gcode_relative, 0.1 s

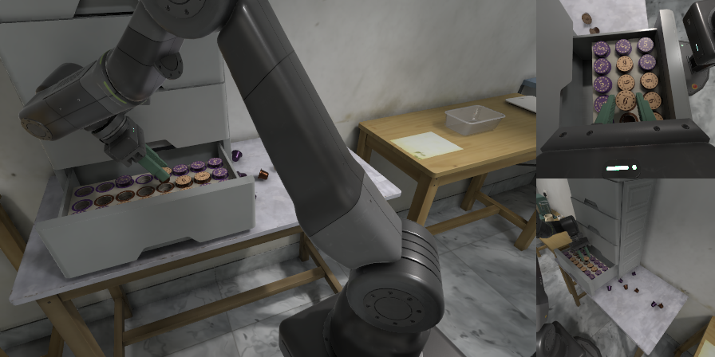R 507 237 163, -5 -51 -86, -100 10 0, 36. Base. Camera -117 287 536, 74 -37 -57, -45 -89 -1

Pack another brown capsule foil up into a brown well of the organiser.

G91 G1 X-0.2 Y-0.3 Z-3.9 A0.0 B0.0 C0.0 S34.6
